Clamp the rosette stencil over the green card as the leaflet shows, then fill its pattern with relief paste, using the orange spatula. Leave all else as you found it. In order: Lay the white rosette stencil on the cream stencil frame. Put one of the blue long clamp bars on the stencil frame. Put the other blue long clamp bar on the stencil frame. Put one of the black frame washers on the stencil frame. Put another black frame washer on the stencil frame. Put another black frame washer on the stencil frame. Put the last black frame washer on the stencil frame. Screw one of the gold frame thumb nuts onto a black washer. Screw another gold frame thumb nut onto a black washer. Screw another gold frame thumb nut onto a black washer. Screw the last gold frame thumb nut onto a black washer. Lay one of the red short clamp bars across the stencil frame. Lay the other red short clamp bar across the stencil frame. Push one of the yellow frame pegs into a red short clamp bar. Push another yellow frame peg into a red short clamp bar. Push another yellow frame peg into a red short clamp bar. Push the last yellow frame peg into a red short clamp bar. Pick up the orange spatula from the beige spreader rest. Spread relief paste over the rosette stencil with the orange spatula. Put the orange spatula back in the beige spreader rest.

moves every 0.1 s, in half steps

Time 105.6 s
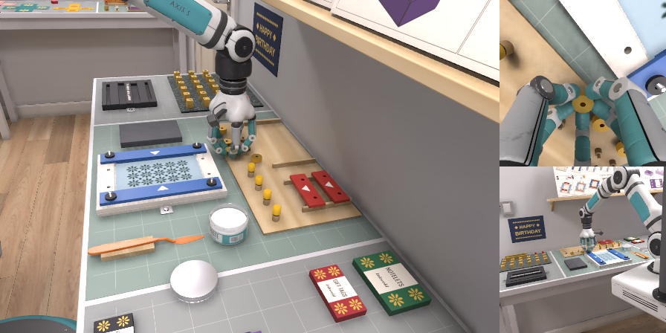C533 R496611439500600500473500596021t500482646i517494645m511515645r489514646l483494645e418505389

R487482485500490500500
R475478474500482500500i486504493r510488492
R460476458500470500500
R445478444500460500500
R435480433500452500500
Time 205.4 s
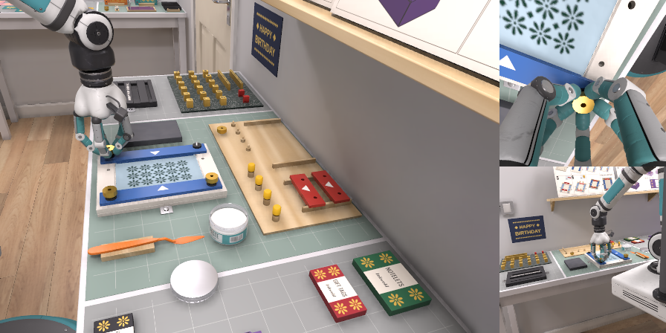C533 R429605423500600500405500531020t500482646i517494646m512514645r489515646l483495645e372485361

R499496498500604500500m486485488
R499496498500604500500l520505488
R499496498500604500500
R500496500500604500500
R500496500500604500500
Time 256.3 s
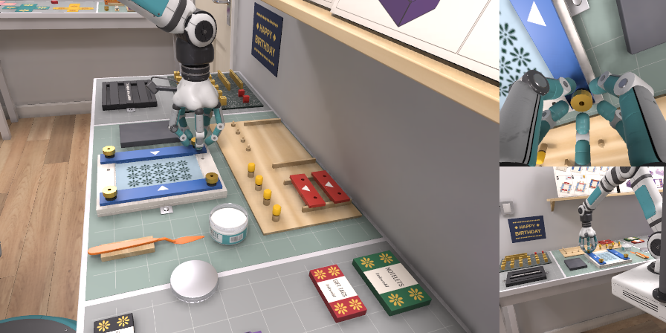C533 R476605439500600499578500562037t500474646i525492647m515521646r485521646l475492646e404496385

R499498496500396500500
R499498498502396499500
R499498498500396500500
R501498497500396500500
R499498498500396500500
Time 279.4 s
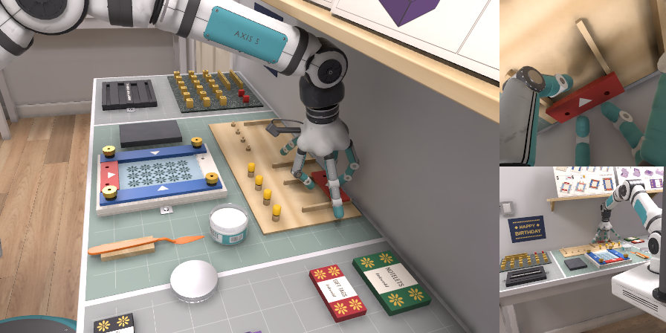C533 R548607407520598508591479535047t500468646i613464629m518526647r481526647l387463629e438519377

R525504498499512503500
R508500499
R500498500
hold
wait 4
R498496501
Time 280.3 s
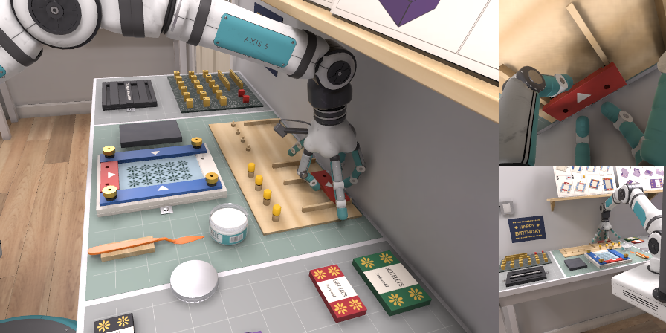C533 R550607407519598507592479533047t500468646i613464629m518526647r481526647l387463629e441524378

hold
hold
hold
R499504498
R500510500501502502500
R500512500
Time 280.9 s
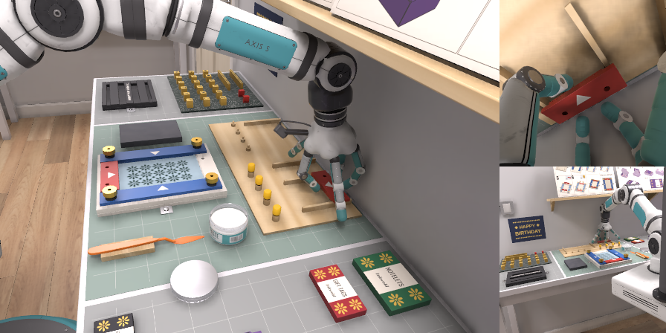C533 R550609407519598507593480532047t500468646i613464629m518526647r481526647l387463629e442524378

R500510500499500503500
R495504497
R491500497
R486496494
R483498493
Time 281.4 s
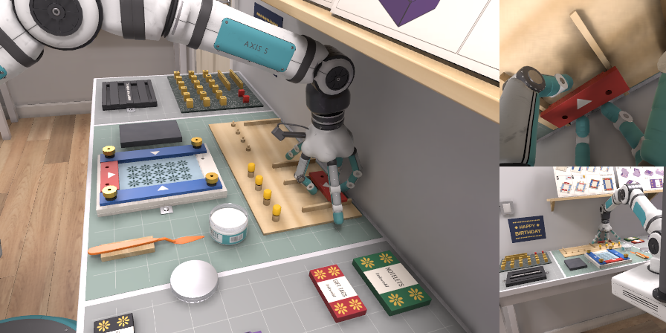C533 R548610406518598506593481532048t500468646i613464629m518526647r481526647l387463629e441524378

R481498493
R482498495
R486498496
R491498497
hold
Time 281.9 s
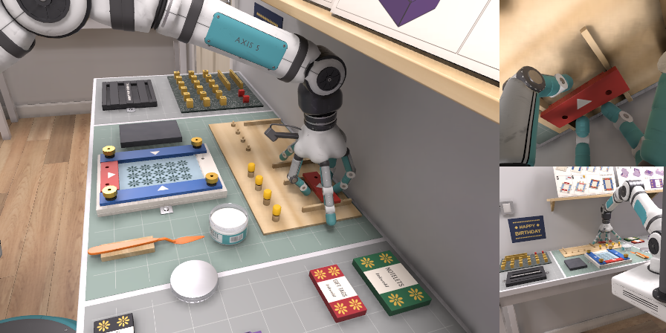C533 R545610405518598506593481532048t500468646i613464629m518526647r481526647l387463629e439520377

hold
R497498499
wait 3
R503498501495500512500
R507498502491500526500
R507500502491500526500t500502500m499498500r501498500
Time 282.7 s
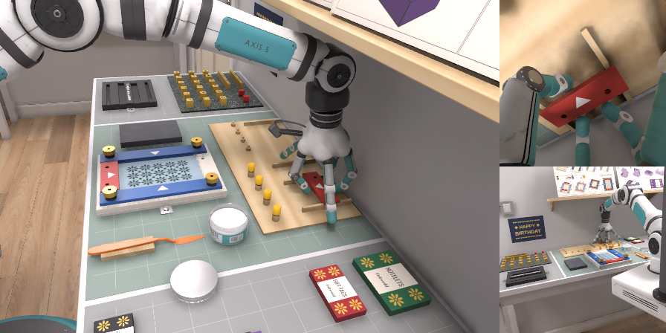C533 R545610406508600503594491533048t500468647i613464629m518526647r481526647l387463629e443527379

R502500499494500514500t500506500m497495500r504495500
R497500499t500509500m495493500r505493500
Rt500505500m497496500r503496500
R498498501t500501500m499499500r501499500
Rt500504498i499500501m498497498r502497498l501500501
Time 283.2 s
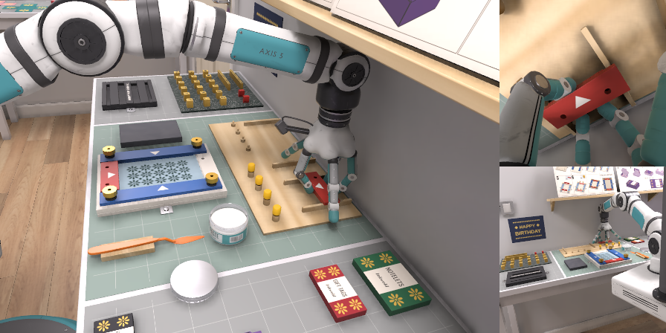C533 R546610406502600500594498533038t500473647i613464629m516522647r484522647l387463629e447533380

Rt500508496i495501504m497494497r504495497l504501503
Rt500509495i494502505m496493496r504493496l507502506
Rt500508496i494502505m497494497r503494497
Rt500507497i494502505l506502505
Rt500506498i494502505m498495499r502495499l506502505
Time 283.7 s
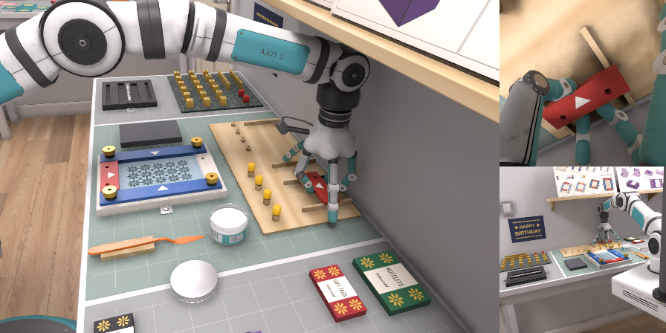C533 R546610406502600500594498533035t500474646i606466635m515521646r485521646l394466635e447533380

R497496499i494502504m498496499r501496499l506502505
R497494499t500506498i494502504m499496499l505502504
R499494498t500505498i494502504l501500500
R499492498i495502503l498499498
Ri498501501
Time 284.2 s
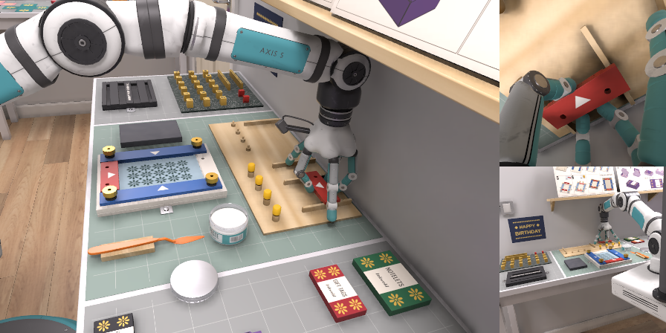C533 R546610406502600500594498533036t500474647i597469641m515521647r485521647l401468641e447533380

R498492501r501496499l495499496
R492490501503496497500i502499499
R484490503504492492500l494498496
R471486503506486486500i502499499
R460484506507480481500r501496498
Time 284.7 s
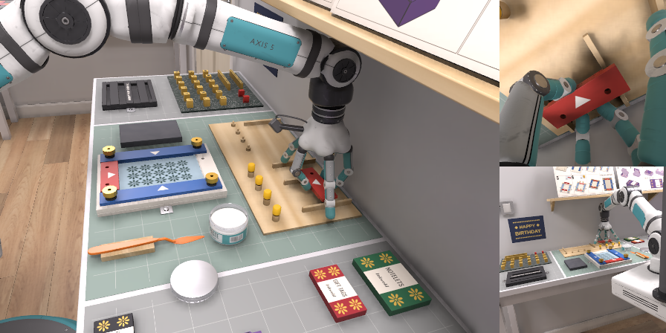C533 R543608406508600504592492538036t500474647i598468641m515521647r485521647l399467639e441524378

R447482506507476477500
R440482509509474474500i501500499m499496498
R432480509510478478500
R425480509509486489500
R420478511508496504500
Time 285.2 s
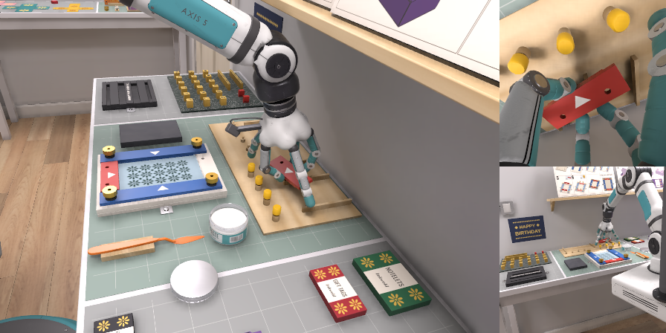C533 R527603409525596515579471554036t500474647i599468640m515521646r485521646l397466638e421502374

R416476512509508520500
R413476511508516533500
R411476511508518539500m500497499r500497499l498499498
R412476513505520536500
R415482516498518528500
